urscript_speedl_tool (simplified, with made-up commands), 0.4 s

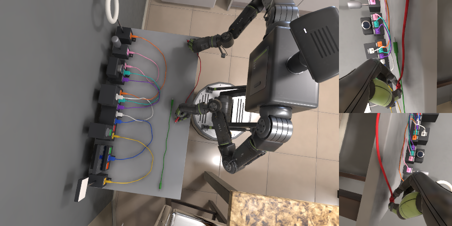R 128 1105 572, -53 59 61, -77 -4 -64, 0, tips 15 35 124, 17 56 126, 6 44 68, -9 40 60, -21 40 54. L 53 1105 124, -51 59 -62, 79 4 -61, 0, tips 15 -37 123, 16 -59 125, 7 -45 63, -10 -43 56, -22 -42 51. Base. Camera 1131, 0 99 14, 100 -1 0

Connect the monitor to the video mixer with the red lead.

right: speedl(in_tool([-0.024, 0.000, -0.026, 0.00, 0.00, 0.00]), a=5)
right: rq_move(255)
right: set_thumb([-0.002, -0.014, 0.005])
right: set_index([-0.004, 0.015, 0.008])
right: set_middle([0.000, 0.003, -0.004])
right: set_ring([-0.002, 0.002, -0.003])
right: set_little([-0.001, 0.003, -0.003])
left: speedl(in_tool([-0.023, -0.003, -0.026, 0.00, 0.00, 0.00]), a=5)
left: rq_move(255)
left: set_thumb([-0.003, 0.011, 0.005])
left: set_index([-0.003, -0.011, 0.005])
left: set_middle([0.000, 0.003, 0.006])
left: set_ring([0.000, -0.001, 0.005])
left: set_little([0.002, 0.001, 0.005])
set_base([0.000, 0.000, 0.000])
